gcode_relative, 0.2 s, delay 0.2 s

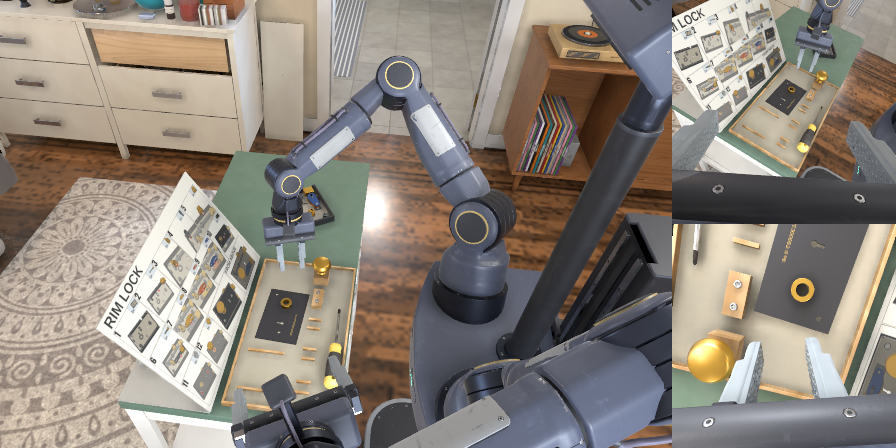R 463 -176 92, -7 20 -98, 94 33 0, 36. L 370 276 391, 32 -80 -50, -89 -43 11, 110. Base. Camera 290 564 948, 7 -72 -69, -99 -12 3

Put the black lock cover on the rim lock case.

T1 G91 G1 X1.1 Y11.8 Z-14.4 A0.4 B0.2 C0.1 S35.5
